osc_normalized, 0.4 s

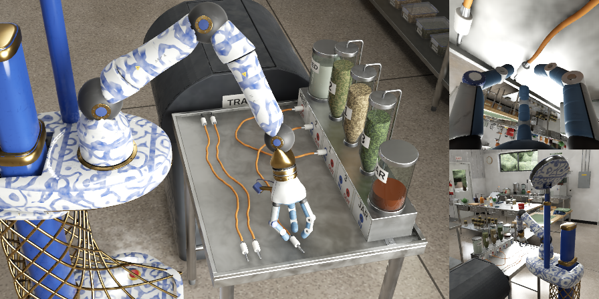R 547 -216 34, 18 -39 -90, 91 41 0, 36, tips 0 -26 147, 23 13 146, -22 13 147. Base. Camera 310 -1308 1205, 4 77 -63, 100 -4 2

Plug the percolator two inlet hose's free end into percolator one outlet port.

[-0.005, 0.006, -0.098, -0.009, 0.006, 0.018, 0.67, 0.000, 0.051, -0.004, -0.035, -0.019, 0.000, 0.036, -0.026, 0.001, 0.000, 0.000, 0.000]
